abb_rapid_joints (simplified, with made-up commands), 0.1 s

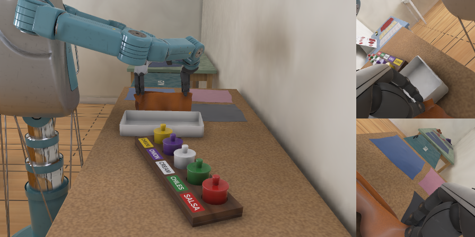R joints 78 17 -78 59 98 -59 -45, 572 -34 109, 0 0 -100, 20 98 0, 0, tips 14 40 123, 21 49 125, 4 55 123. L joints 76 28 -86 101 94 -57 -36, 391 3 110, 0 0 -100, 21 98 0, 0, tips 17 -49 122, 21 -63 124, 3 -51 125. Torso joints 358. Base. Camera 228 -1358 458, 22 92 -32, 97 -22 3
T_ROB_R: MoveAbsJ [78.0,16.7,-78.1,58.7,98.0,-58.9,-45.4], v10, fine, tool0;
T_ROB_R: g_MoveTo 0.0;
T_ROB_R: Set_thumb [13.9,39.8,123.4];
T_ROB_R: Set_index [21.4,49.5,125.4];
T_ROB_R: Set_middle [4.1,54.9,123.0];
T_ROB_L: MoveAbsJ [76.5,28.2,-85.6,101.0,93.8,-57.4,-35.9], v10, fine, tool0;
T_ROB_L: g_MoveTo 0.0;
T_ROB_L: Set_thumb [16.8,-49.0,121.9];
T_ROB_L: Set_index [20.6,-62.8,124.0];
T_ROB_L: Set_middle [3.4,-50.5,125.1];
Set_torso [357.7];
Set_base [0.0,0.0,0.0];

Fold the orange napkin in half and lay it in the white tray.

T_ROB_R: MoveAbsJ [76.7,18.2,-77.7,59.3,98.0,-58.5,-46.8], v100, fine, tool0;
T_ROB_R: Set_thumb [18.0,62.0,113.6];
T_ROB_R: Set_index [18.8,30.3,115.9];
T_ROB_R: Set_middle [4.3,52.6,122.4];
T_ROB_L: MoveAbsJ [75.4,26.4,-86.4,99.9,92.1,-56.3,-35.1], v100, fine, tool0;
T_ROB_L: Set_thumb [18.3,-66.1,113.1];
T_ROB_L: Set_index [20.0,-51.8,120.1];
T_ROB_L: Set_middle [4.6,-42.2,120.8];
Set_base [0.0,-0.2,0.0];
